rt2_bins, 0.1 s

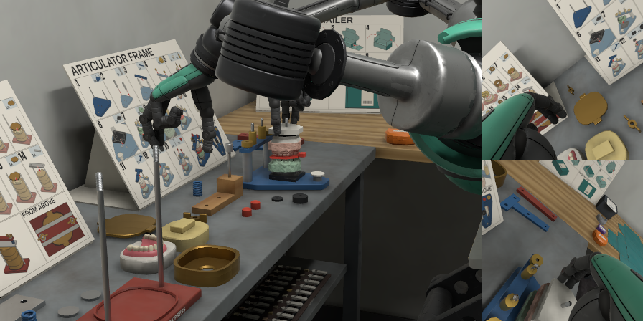R 488 -265 123, -2 0 -100, -1 -100 0, 55, tips 14 10 124, 23 81 125, 6 81 125, -10 42 56, -22 42 51. L 524 114 174, 0 0 -100, -100 1 0, 73, tips 15 -3 125, 24 -91 126, 6 -91 125, -10 -40 66, -22 -39 60. Base. Camera -30 1198 479, 37 -89 -27, -92 -38 -1

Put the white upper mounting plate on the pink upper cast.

0 128 128 127 128 128 128 147 128 128 128 128 128 128 128 128 128 128 128 128 128 128 128 128 128 128 128 128 128 60 128 128 128 128 128 128 128 128 128 128 128 128 128 128 128 128 128 128
